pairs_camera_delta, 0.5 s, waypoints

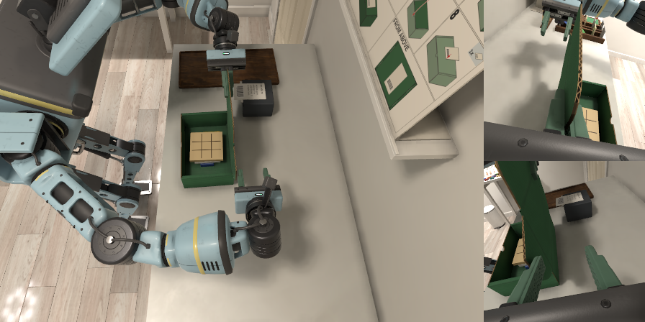R 30 35 798, -9 -60 80, 100 -5 7, 56. L -39 -199 872, 7 100 -2, -99 7 -7, 3. Base. Camera 898, 3 -48 -87

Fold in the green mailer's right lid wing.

R: position x=-33 y=-12 z=+4 rotation rx=+6.4 ry=-0.4 rz=+0.1 | L: position x=+1 y=+0 z=+1 rotation rx=+0.0 ry=+0.0 rz=-0.1 grip=-3 | base forward=+0 left=+0 turn_left=+0.0
